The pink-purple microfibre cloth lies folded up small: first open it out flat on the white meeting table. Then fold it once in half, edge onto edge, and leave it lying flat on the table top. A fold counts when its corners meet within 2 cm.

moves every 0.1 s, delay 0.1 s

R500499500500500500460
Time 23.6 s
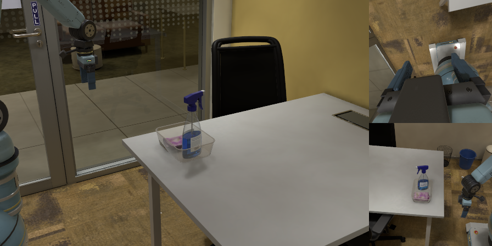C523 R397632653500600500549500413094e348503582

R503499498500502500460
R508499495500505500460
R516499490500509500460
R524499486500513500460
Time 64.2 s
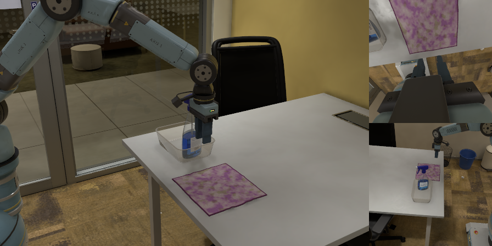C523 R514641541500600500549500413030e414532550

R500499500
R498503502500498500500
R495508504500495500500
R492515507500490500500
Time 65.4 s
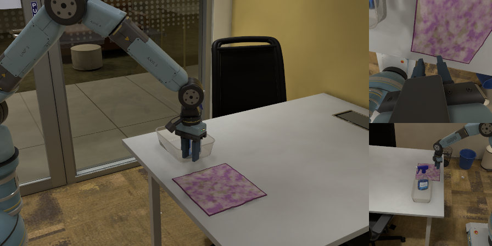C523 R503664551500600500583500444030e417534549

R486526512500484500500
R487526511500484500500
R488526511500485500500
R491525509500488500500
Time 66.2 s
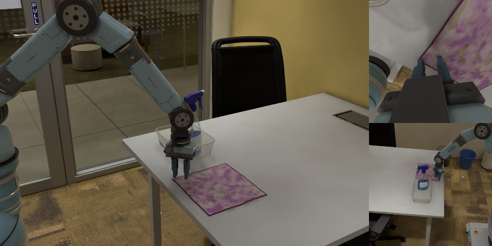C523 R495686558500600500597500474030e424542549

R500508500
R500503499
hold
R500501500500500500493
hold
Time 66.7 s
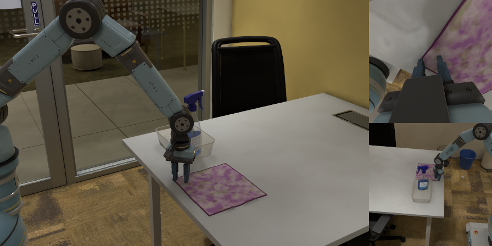C523 R495689558500600500597500474030e425544549

hold
hold
R499501499500500500494
hold
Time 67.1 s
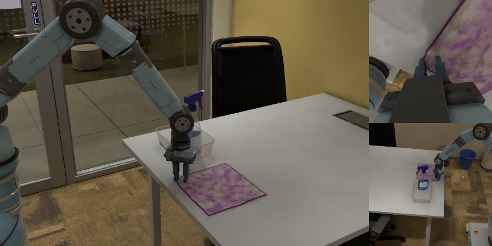C523 R495689558500600500597500474023e426544549

hold
hold
R499501499500500500493
hold
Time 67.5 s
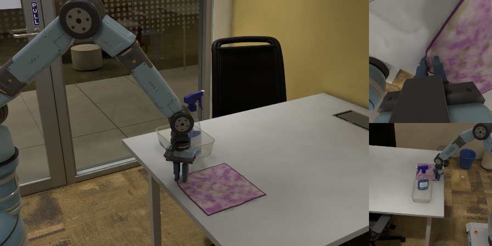C523 R495689558500600500597500474014e425544549

hold
hold
R499501500500500500497
R499501500500500500497
R499501500500501500497
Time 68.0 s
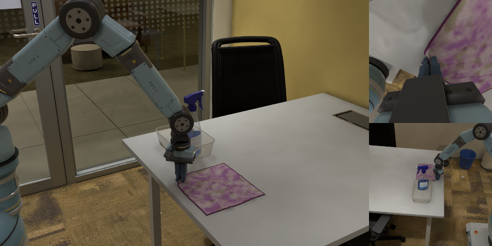C523 R495689558500600500597500474006e425544549

hold
hold
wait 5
R506496497
R514489495
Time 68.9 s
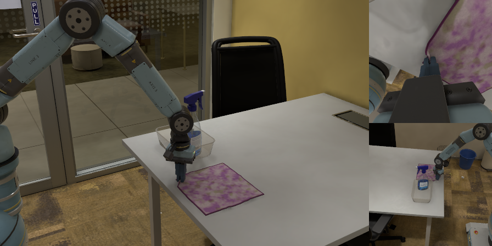C523 R495689558500600500596500473003e426544549

R524480492
R533474490
R540474488500501500500
R544478486500502500500
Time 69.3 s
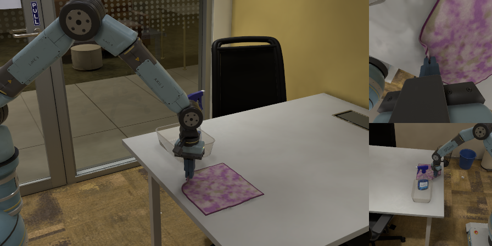C523 R505682555500600500596500473003e426545547

R546484484500504500500
R547490483500505500500
R548496481500507499500
R546500478500510499500
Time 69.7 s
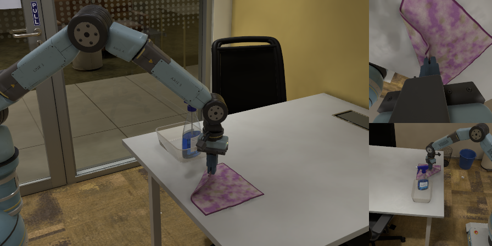C523 R524676549499600500595501469003e433554544

R542505473500513499500
R537507470500515500500
R525506471500516500500
R513502475500517499500
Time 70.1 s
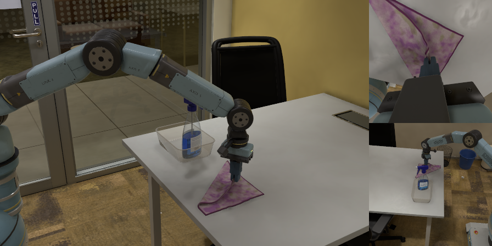C523 R544678537499600500586501450003e444575541

R503499477500517499500
R499498478500518500500
R496496478500518500500
R494495480500517500500
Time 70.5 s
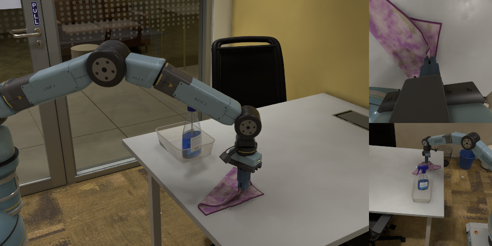C523 R546679528500600500573500432003e444577539

R492494483500517500500
R490493487499517500500
R488491490499517500500
R487489494500517500500
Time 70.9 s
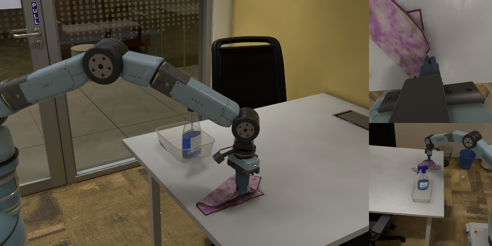C523 R543677521500600500553500415003e442574537

R484486500500517500500
R481483507500517500500
R476479517500517500500
R472480526500517500500
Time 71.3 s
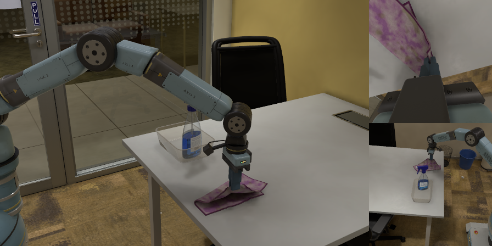C523 R537672521500600500531500405003e438564540

R467488531500516500500
R465501526500515501500
R472516508500515501500
R482527489500516500500
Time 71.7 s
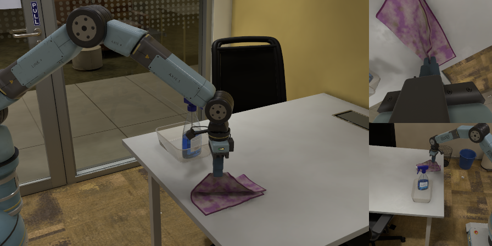C523 R523668532500600500507500400003e430550548

R493529475501516500500
R500525472501515500500
R502519477500512500500
R502512487499508500500
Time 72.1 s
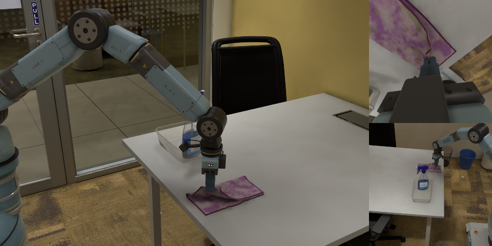C523 R519680524500600500484500401003e433554546

R501504494
hold
hold
R500499500
